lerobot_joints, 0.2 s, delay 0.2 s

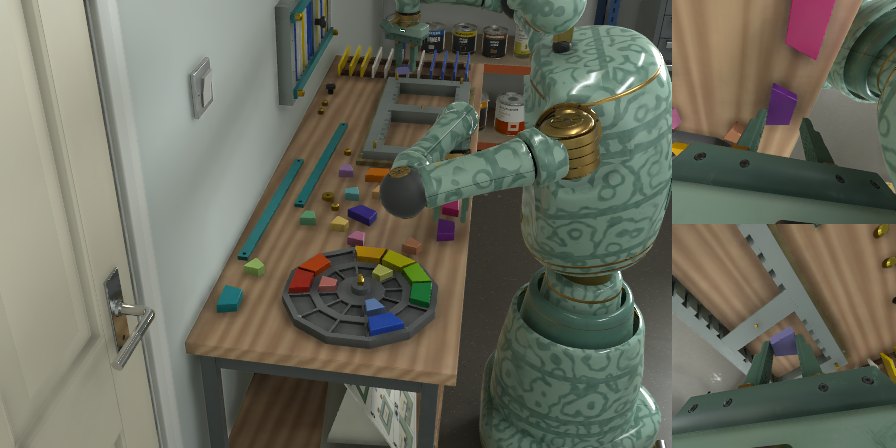R joints 131 77 -112 89 -123 115 -94, 490 -512 152, 0 -1 -100, 92 -38 0, 32. L joints 91 25 -90 136 129 -131 70, 319 101 49, -1 17 -99, -100 -2 1, 47. Torso joints 207. Base. Camera 276 1638 973, 16 -83 -53, -98 -19 -1
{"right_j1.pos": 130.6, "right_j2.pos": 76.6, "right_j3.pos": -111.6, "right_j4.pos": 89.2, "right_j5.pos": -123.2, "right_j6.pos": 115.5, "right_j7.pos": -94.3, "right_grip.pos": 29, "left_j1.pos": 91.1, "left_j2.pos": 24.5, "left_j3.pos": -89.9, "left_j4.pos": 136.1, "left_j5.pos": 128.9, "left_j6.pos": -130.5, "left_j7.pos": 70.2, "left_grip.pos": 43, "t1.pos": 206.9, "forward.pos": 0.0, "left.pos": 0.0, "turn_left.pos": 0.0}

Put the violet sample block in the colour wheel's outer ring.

{"right_j1.pos": 130.6, "right_j2.pos": 76.6, "right_j3.pos": -111.6, "right_j4.pos": 89.2, "right_j5.pos": -123.2, "right_j6.pos": 115.5, "right_j7.pos": -94.3, "right_grip.pos": 17, "left_j1.pos": 89.4, "left_j2.pos": 24.5, "left_j3.pos": -90.0, "left_j4.pos": 134.8, "left_j5.pos": 127.0, "left_j6.pos": -130.7, "left_j7.pos": 68.9, "left_grip.pos": 43, "t1.pos": 206.8, "forward.pos": 0.1, "left.pos": 0.0, "turn_left.pos": 0.0}
